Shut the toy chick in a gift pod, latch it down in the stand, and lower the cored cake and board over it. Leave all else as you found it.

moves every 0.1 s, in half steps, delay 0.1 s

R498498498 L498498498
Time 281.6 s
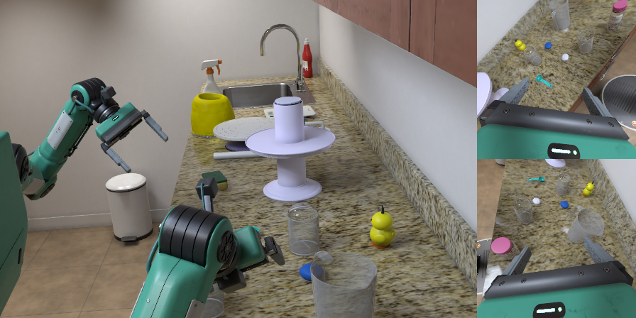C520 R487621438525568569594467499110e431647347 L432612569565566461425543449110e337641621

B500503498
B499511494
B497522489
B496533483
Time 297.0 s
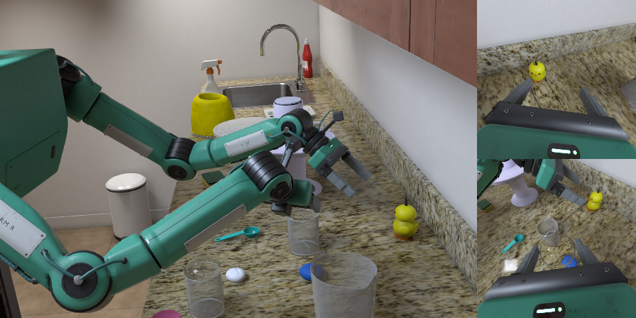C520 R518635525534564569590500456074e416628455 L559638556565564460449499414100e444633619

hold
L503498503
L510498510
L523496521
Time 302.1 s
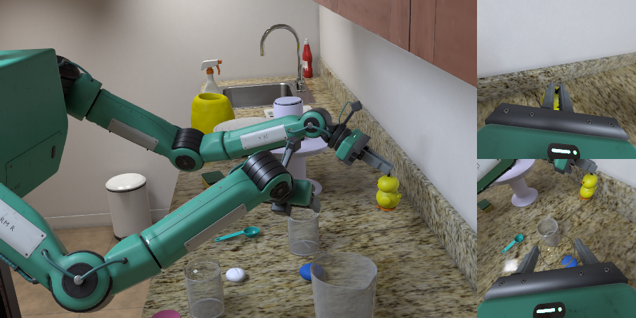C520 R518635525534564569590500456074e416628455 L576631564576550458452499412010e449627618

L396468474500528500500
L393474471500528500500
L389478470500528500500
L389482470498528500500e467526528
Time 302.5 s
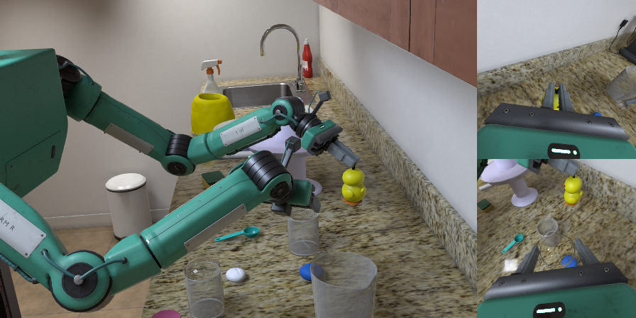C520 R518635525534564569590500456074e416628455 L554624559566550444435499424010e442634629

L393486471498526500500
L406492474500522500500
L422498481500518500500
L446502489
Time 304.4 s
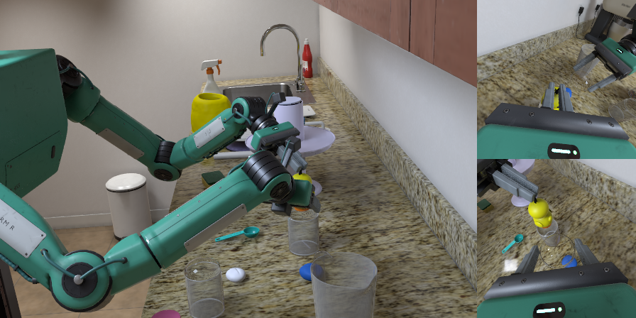C520 R518635525534564569590500456074e416628455 L524622552551550430420499441010e431641639

L500530500
L498542500
L498548500e482518492
L498550498
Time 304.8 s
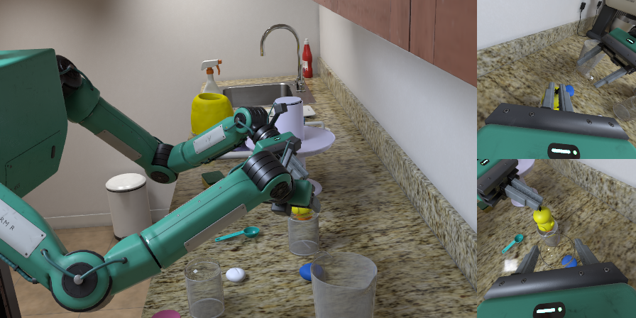C520 R518635525534564569590500456074e416628455 L524630553551550430420499441010e428643639

L498546498
L498548498
L498546498
L496546501
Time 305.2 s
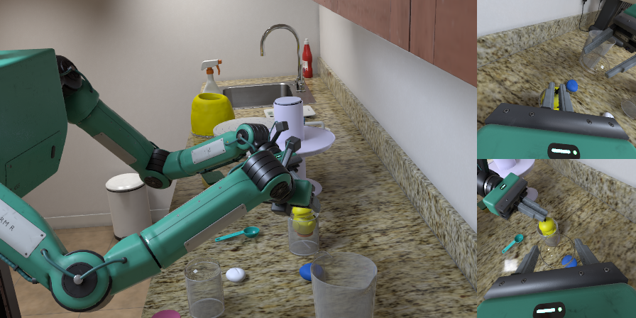C520 R518635525534564569590500456074e416628455 L525643553551550430420499441010e423648639

L498536500
L498522498
L498510498
hold
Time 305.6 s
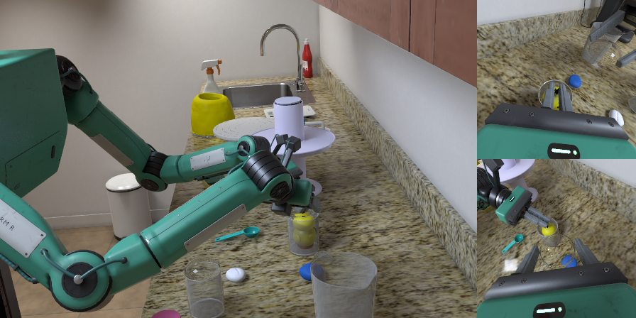C520 R518635525534564569590500456074e416628455 L525649553551550430420499441010e421649639

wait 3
L496496499500500500514
hold
L498498500
hold
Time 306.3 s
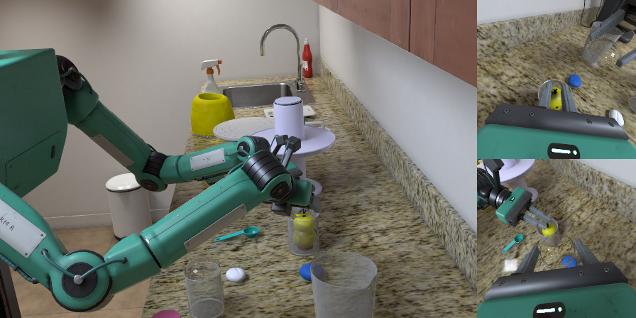C520 R518635525534564569590500456074e416628455 L524649553551550430420499441024e421649639

hold
hold
L496492499
L496482501
L490470508
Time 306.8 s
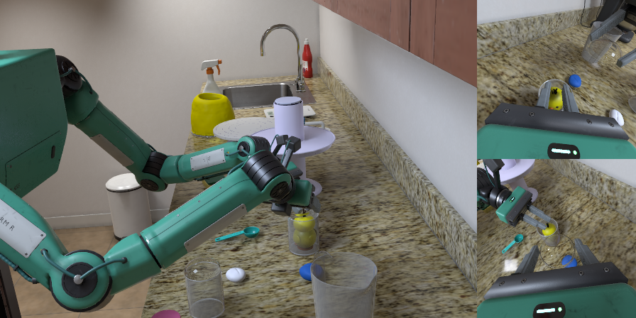C520 R518635525534564569590500456074e416628455 L524648553551550430420499441024e421649639

L478456521
L462458541500498500500e480498531
L446472561498496498500
R497498505 L441488566498496498500
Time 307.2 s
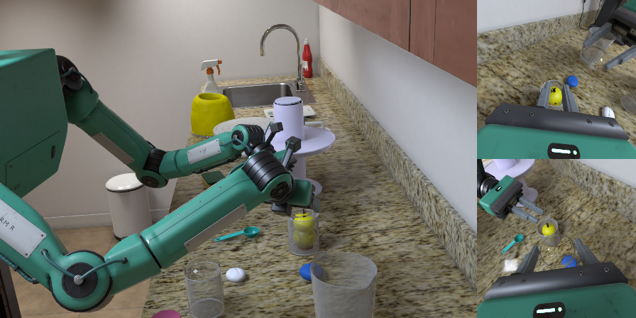C520 R518635525534564569590500456074e416628455 L520641558552550430420499440024e419648644

R499498515 L448500559
R505500532 L459504546500498498500
R509502551 L474504528
R512506571 L487502513
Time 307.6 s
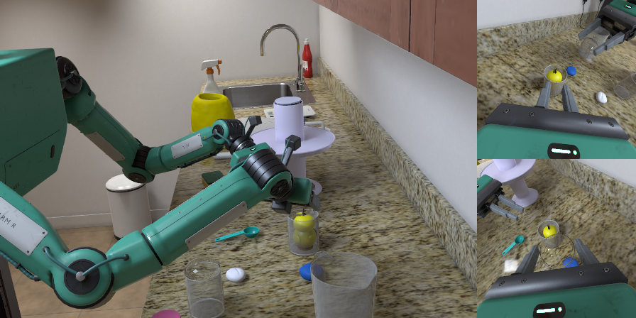C520 R519636530534564569590500456074e419627460 L509640572554548431422500438024e406648657

R513514587e523494567 L495500503
R513520587e520496569
R508526574
R505526548
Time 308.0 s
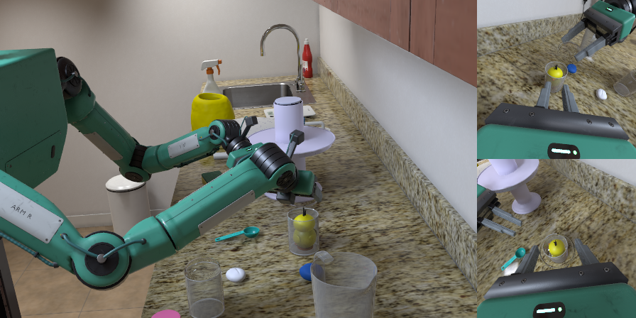C520 R522640549534564569590500456074e423626473 L508641573554548431422500438024e405648658

R501522522
R499514506
hold
hold
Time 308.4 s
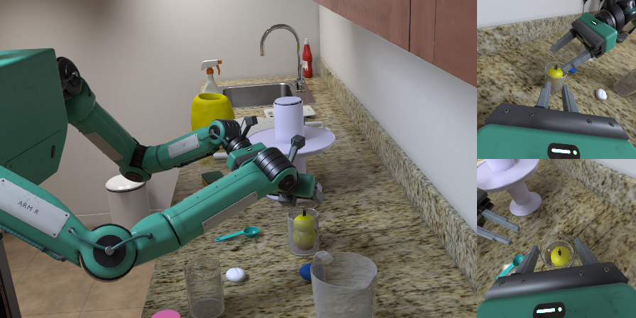C520 R523644554534564569590500456074e423627476 L508640573554548431422500438024e405648658

hold
R496498499
hold
R498498498
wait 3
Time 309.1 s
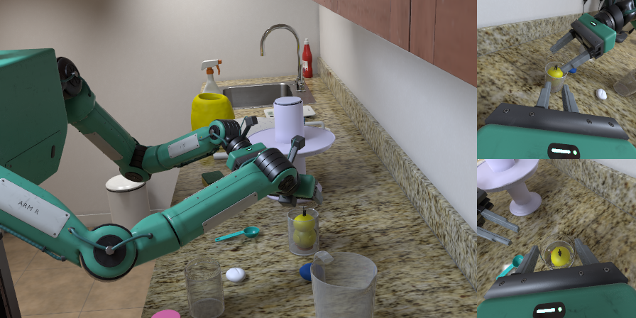C520 R523644554534564569590500456074e423627476 L508640573554548431422500438024e405648658

R497504497
R495514497
R495520497
R497524497
R497522497
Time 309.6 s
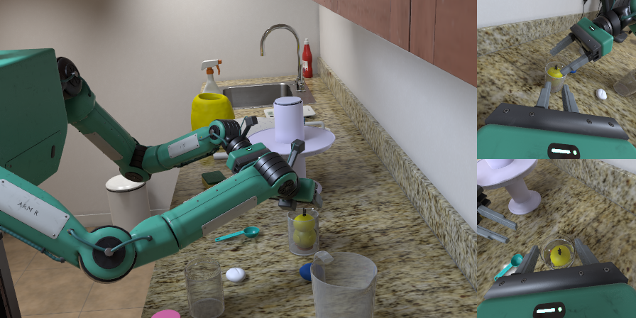C520 R523647554534564569590499456074e422628476 L508640573554548431422500438024e405648658

R495520497
R498518498
R498520498
R497528497
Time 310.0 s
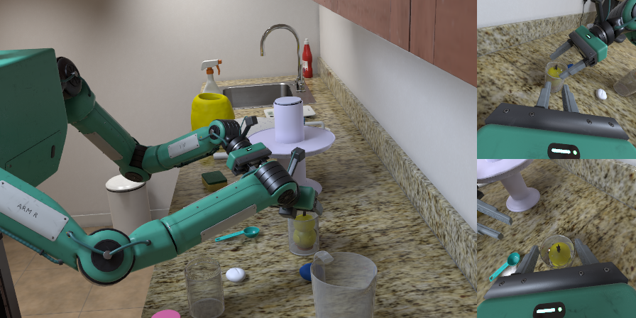C520 R523651554534564569590499456074e421629476 L508640573554548431422500438024e405648658

R497532497
R497532497
hold
hold
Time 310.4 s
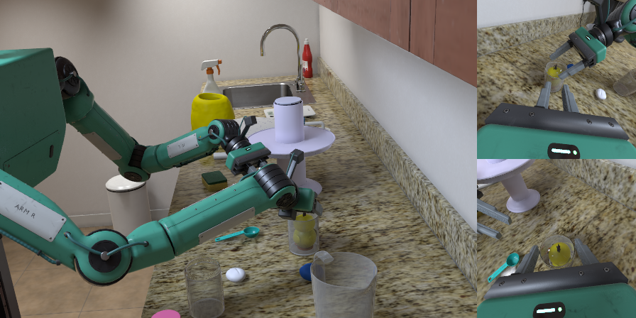C520 R523652554535562570590499456074e421630476 L507640573554548431422500438024e405648658

hold
R497522497
R497510497
R497492497
R497472497e509488504
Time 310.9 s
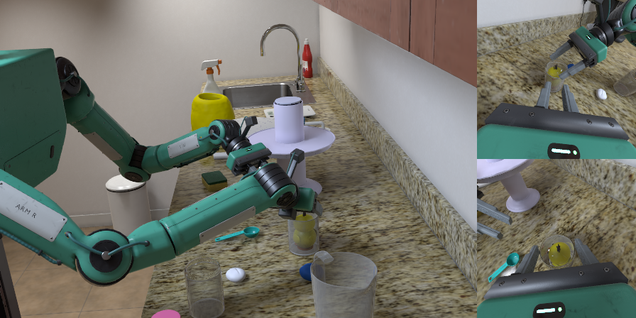C520 R523652554535563569590499456074e421629476 L508641573554548431422500438024e405648658

R498460498 L496496499500500500500
R494464501
R494482499
hold
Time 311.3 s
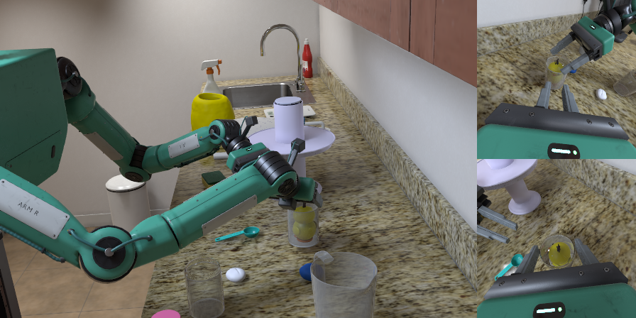C520 R523646554534564568590499456074e422627476 L508640573554548431422499438024e405648658

hold
hold
hold
hold
R495486497 L496494501500500500540
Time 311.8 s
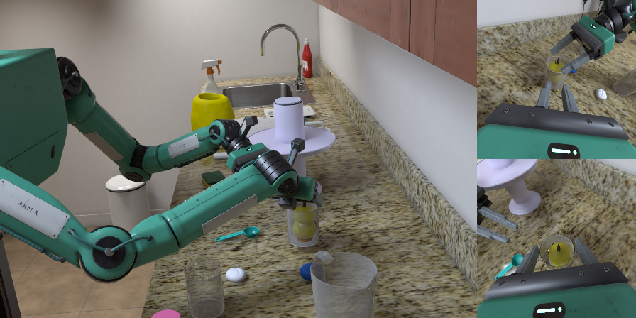C520 R523646554534564569590500456074e422627476 L508640573554548431422499438024e405648658

R497474495 L497492505500498502540
R497454495500504500500 L496486511502496502540
R492434494500508500500 L495482515505496503540
R488414490500514500500 L495476522505496505534
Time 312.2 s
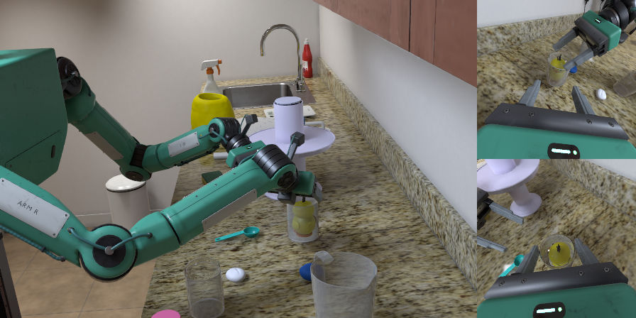C520 R523641553535564568589500455074e423626475 L508639575555549432423499437076e405647659

R483402487500520500500e509484486 L492470528505494505500
R477396491500524500500e508484490 L488466538505492505500
R472394492500524500500e512478491 L485462542508490506500
R468398493500524500500e513476493 L481460543510490508500
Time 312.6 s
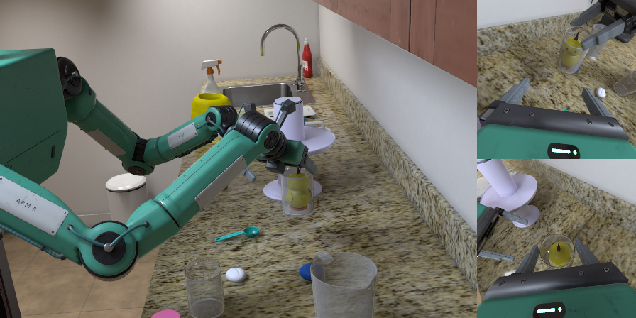C520 R519617551546565561580499440074e426621470 L506632583556555438426498432110e406642665

R466402493502524500500e514476497 L479456542508490508500
R462402494502524500500e517470502 L478456540508490508500
R458402495500524500500e520464506 L479456535508490506500
R456404497500522500500e523460511 L482460531508492506500
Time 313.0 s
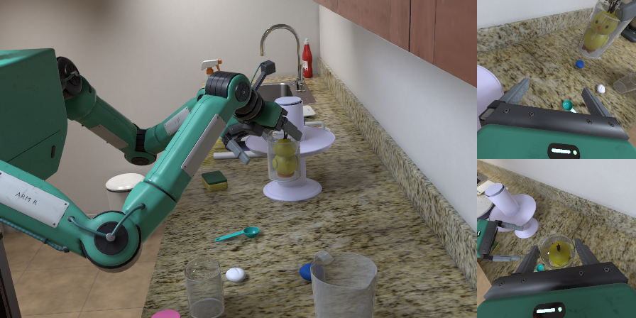C520 R512596550557564552568500426074e429615470 L502623592557562446432499427110e408636671

R456408497500522500500e524458515 L485464526508492506500
R463418500500518500500 L490470519
R469434501500514500500 L492476512502498502500
R478452501500508500500 L493482506
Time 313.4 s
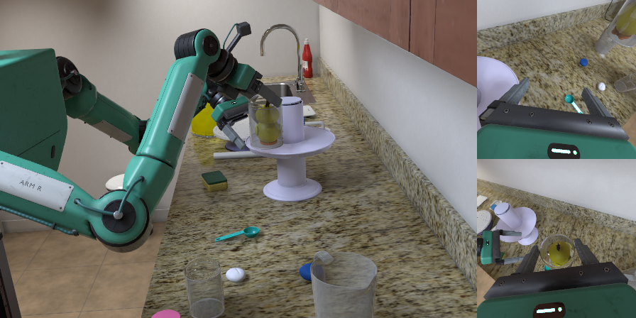C520 R504577550564564543556500417074e434606473 L500616598557566451436499424110e410632675

R484472500 L495488503
R489486498
L498496498
R498498498 L498498498500498500500
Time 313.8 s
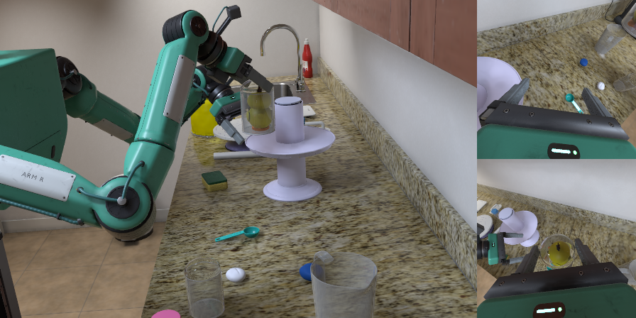C520 R501572551565564541554500416074e435603473 L499614599557566452436499423110e410631675

L498498498
hold
B500501501
B500509510
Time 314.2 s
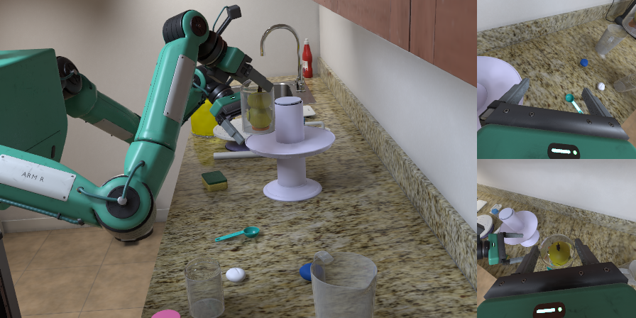C520 R502572551565564541554500416074e435603473 L499614599557566452436499423110e410631675

B500522526
B499536542
B499546552
B498548555
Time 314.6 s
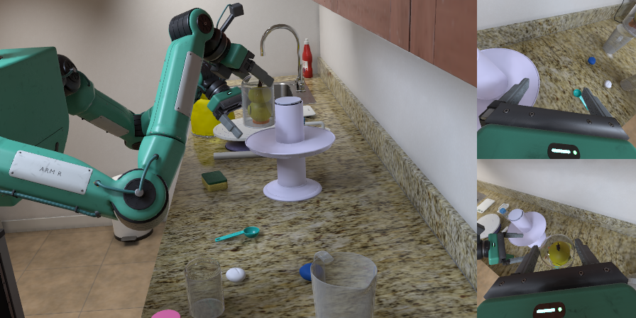C520 R503572576560564548562500421074e446603499 L496614623562567458444500417110e398631697

B498543551
B499533540
B500519522
hold
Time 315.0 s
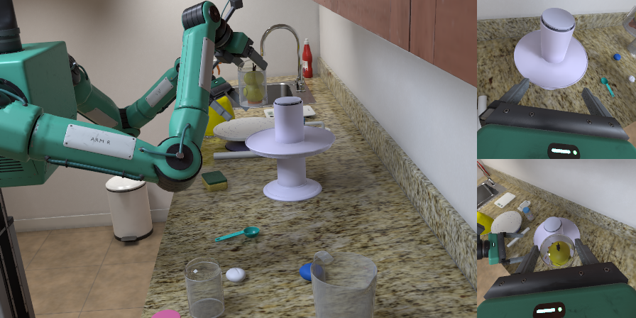C520 R500572619554565554572499430074e453604526 L487614665567566466456499410110e383631717

L501496485502500502500
hold
hold
hold
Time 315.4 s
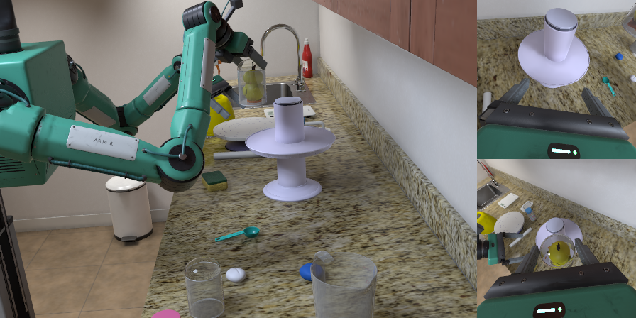C520 R501572615553564555572500430074e453604526 L487614662567567467456500410110e383631717

L497500505
hold
hold
hold
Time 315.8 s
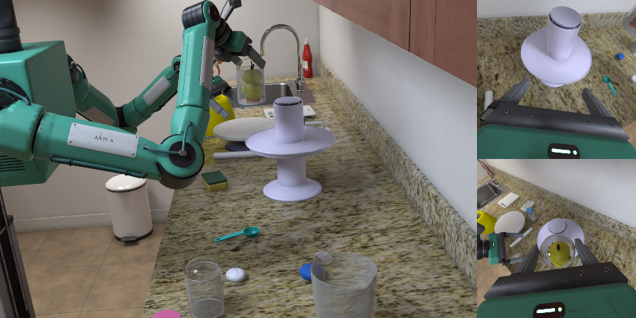C520 R500572618553564555572500431074e453603527 L487614664567567467456499410110e383631717

hold
hold
hold
hold
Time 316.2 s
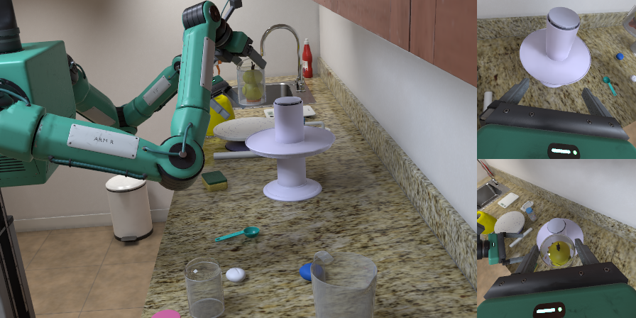C520 R500572618553564555572500431074e453603527 L487614664567567467456499410110e383631717

hold
hold
hold
hold
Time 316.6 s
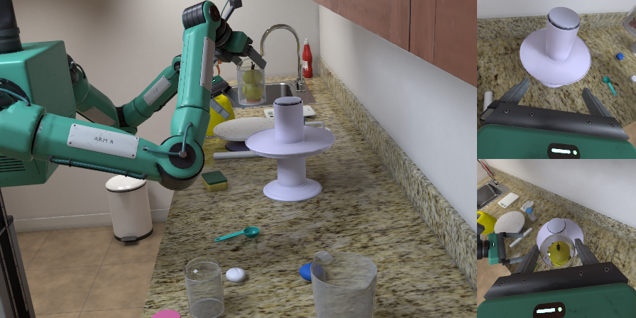C520 R500572618553564555572500431074e453603527 L487614663567567467456499410110e383631717

R503498505
R511500514
R525500529
R538502543
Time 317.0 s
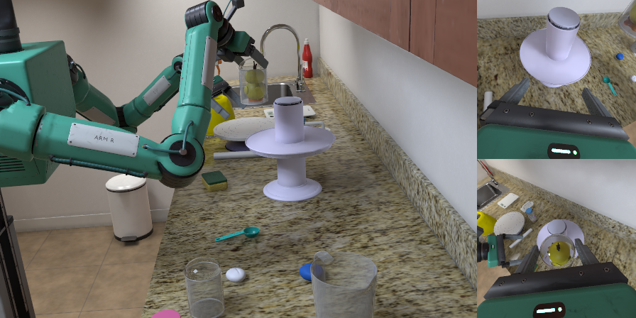C520 R503572620553564555572500431074e453603528 L487614663567567467456499410110e383631717

R547504553
R552504560e506458538
R553502562e509446529
R552502560e510434526
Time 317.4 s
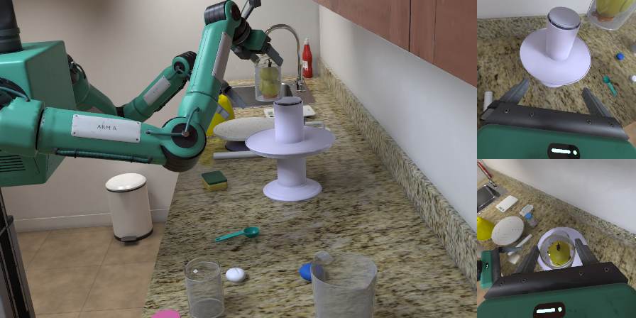C520 R514574633553565555572500431074e454596535 L487614664567567467456499410110e383631717

R551502554e504442536
R543500546e499452539
R528500533e498462527
R517498519e500468518
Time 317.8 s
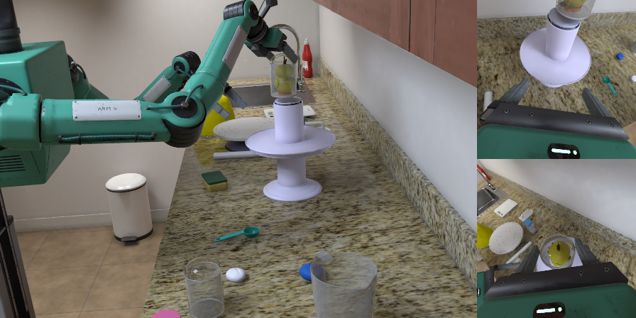C520 R525575645553565555572500431074e455584542 L487614664567567467456499410110e383631717

R505498505
hold
hold
hold
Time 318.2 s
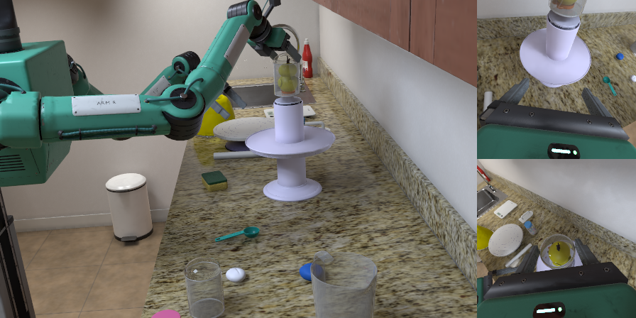C520 R527575647553564555572500431074e455580544 L487614663567567467456499410110e383631717

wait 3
R495494497
hold
R498496498
hold
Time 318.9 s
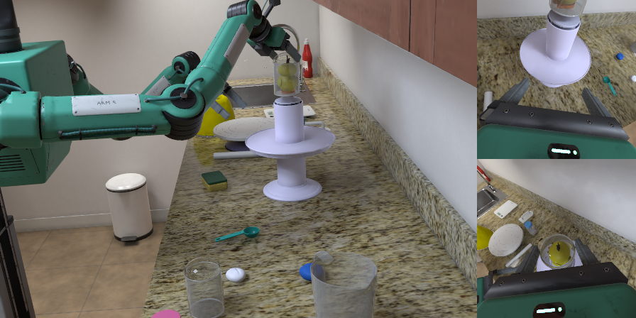C520 R527575647553564555572500431074e455580544 L487614664567567467456499410110e383631717

hold
R497506495
R496514493
R496520493
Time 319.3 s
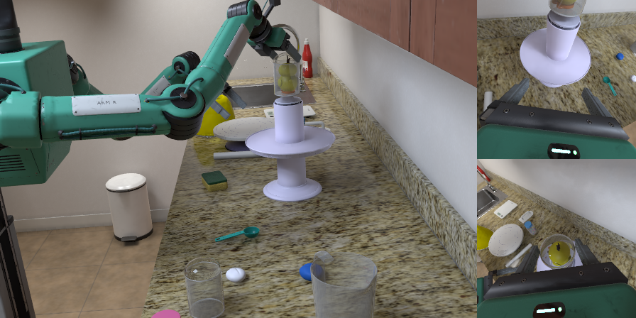C520 R527575647553564555572500431074e455580544 L487614664567567467456499410110e383631717

R497522495
R497524497
R498528498
R498540498
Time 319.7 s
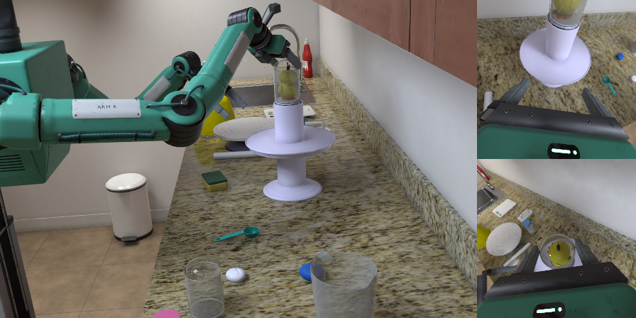C520 R526580646554564555572499431074e455584542 L487614663567567467456499410110e383631717

R500550498
R500560498
R500564498
R500564498
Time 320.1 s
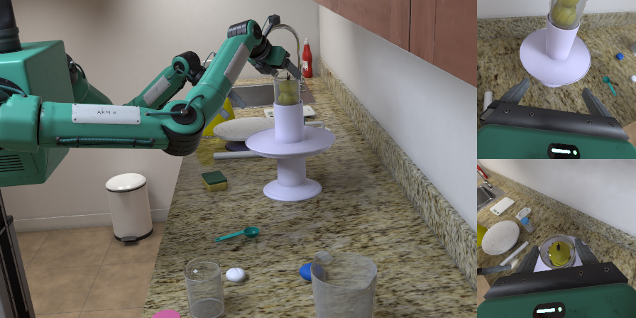C520 R526588646554563555572499431074e455589541 L487614663567567467456499410110e383631717

R500562498
R500554498
R500544498
R500538498
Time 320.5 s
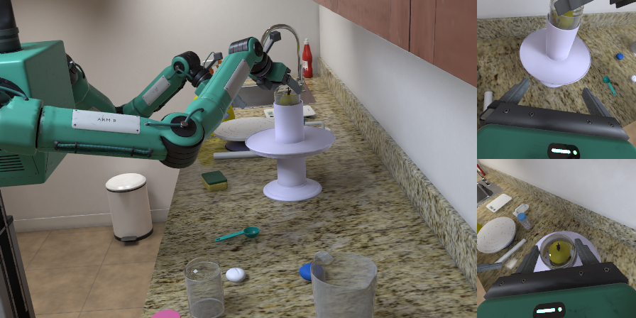C520 R526599646554563555572499431074e454596539 L487614663567567467456499410110e383631717

R500536498
R500536498
R500538498
R500534498
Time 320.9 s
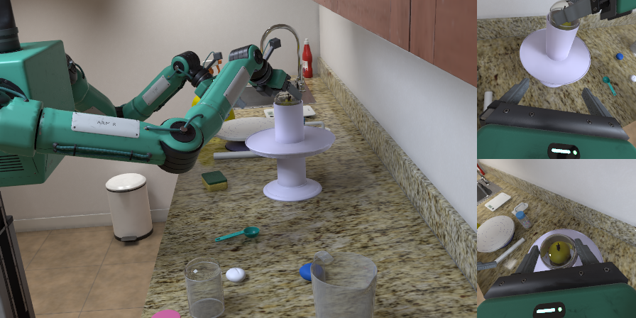C520 R526603646555562556572499431074e453598539 L487614663567567467456499410110e383631717

R500522498
R500506498
R500494498
R500492498
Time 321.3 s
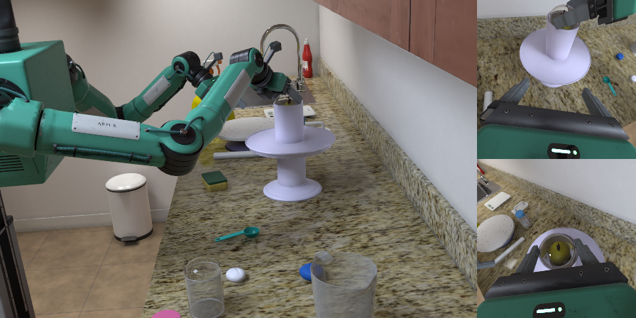C520 R526605646554563556572499431074e453598539 L487614664567567467456499410110e383631717

hold
hold
hold
hold
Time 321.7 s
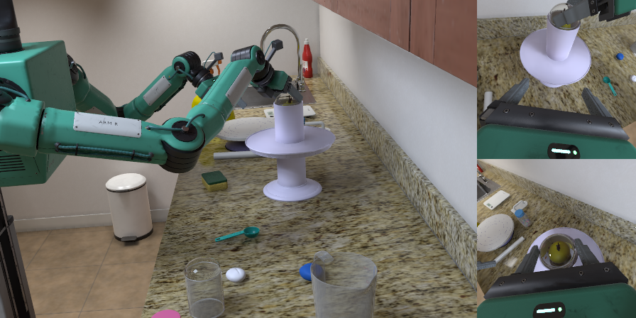C520 R526604646553564555572500431074e453598539 L487614664567567467456499410110e383631717

hold
R498496498500500500536 L498496502
L497496507500498500500
L495494515500494500500
R497496497 L495490522500492500500
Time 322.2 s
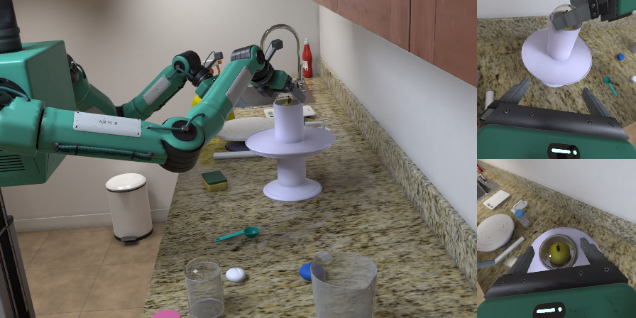C520 R526604646553564555572500431106e453597539 L487614665567567468457499410110e383630718

R495488495 L495490532500492500500
R492476492 L495492542500490500500
R489458486 L491494551500486500500
R485442477500502500500e507482494 L491494559502484500500
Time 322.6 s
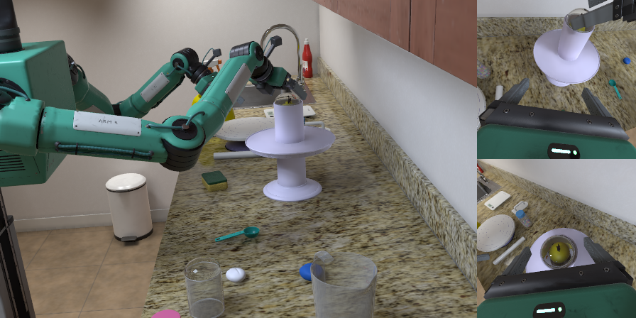C520 R525599645553564555572500431110e454595538 L486612675570567474466499406110e378628721

R480436464498514502500 L489498562502484500500
R473444451497526505500 L488498564500484500500e471500507
R463464447495532507500 L488498566500482500500
R457486446495534507500 L488496564500482500500
